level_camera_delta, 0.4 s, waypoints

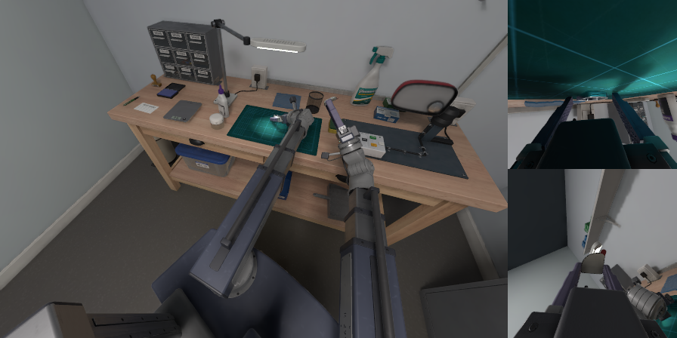R 255 333 549, -40 -52 76, 37 67 65, 41. L 136 580 836, -35 52 78, -91 0 -41, 76. Camera 597, 0 78 63, 100 0 0

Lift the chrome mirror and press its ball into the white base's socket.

R500500500500500500490 L500500500500500500460
